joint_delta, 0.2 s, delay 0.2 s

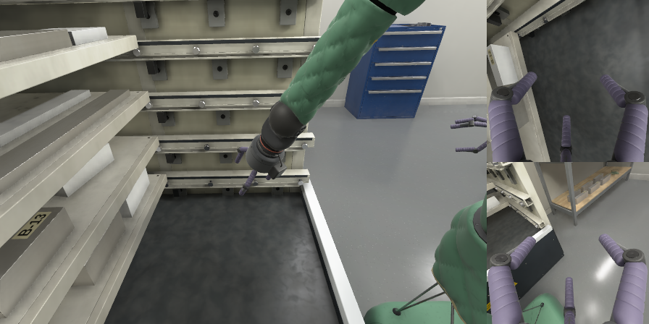R joints 8 7 42 121 125 46 -28, 461 -30 33, 60 69 -40, 80 -50 33, 102. L joints 68 0 23 109 66 8 56, 271 654 -2, 39 33 -86, 25 -94 -25, 102. Torso joints 39. Camera -311 659 402, 86 1 -52, 0 -100 -2

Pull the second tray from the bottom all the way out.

R500500500500499500500501 L472387850191548355513500
